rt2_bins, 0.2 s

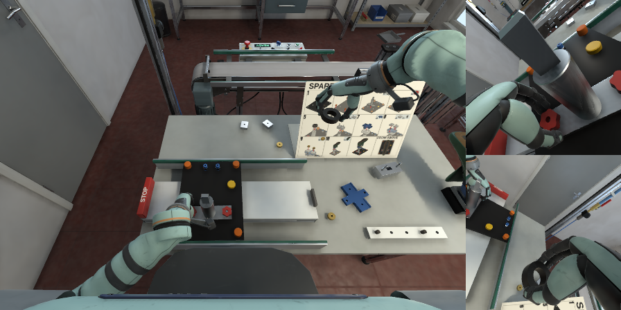R 459 -251 341, 0 0 -100, 50 87 0, 38, tips 13 13 104, 18 63 105, 3 64 105. L 293 130 93, 0 -7 -100, -96 -27 1, 37, tips 13 -14 105, 20 -64 105, 5 -64 105. Base. Head 0 54. Camera 75 0 717, 57 0 -82, 0 -100 0

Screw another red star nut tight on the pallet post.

0 128 128 128 128 128 128 181 128 128 128 128 128 128 128 128 128 128 128 128 128 131 163 142 128 126 128 128 129 128 128 130 128 128 128 128 128 128
